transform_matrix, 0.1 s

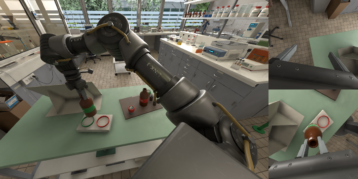R 608 -69 257, 0 0 -100, -96 -29 0, 30. L 669 445 348, 31 23 -92, 60 -80 0, 110. Head -39 38. Camera 118 -54 616, 60 -50 -62, -64 -77 0
right matrix: 0.285 -0.959 -0.001 0.608 -0.959 -0.285 -0.001 -0.069 0.001 0.002 -1.000 0.257; gripper: 0.030
left matrix: 0.738 0.599 0.312 0.669 0.552 -0.801 0.233 0.445 0.389 0.001 -0.921 0.348; gripper: 0.110
head: -0.689 0.672

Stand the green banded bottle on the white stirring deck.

right matrix: 0.285 -0.958 0.001 0.609 -0.958 -0.285 0.001 -0.038 -0.001 -0.002 -1.000 0.241; gripper: 0.018
left matrix: 0.737 0.599 0.313 0.668 0.552 -0.801 0.233 0.444 0.390 0.001 -0.921 0.349
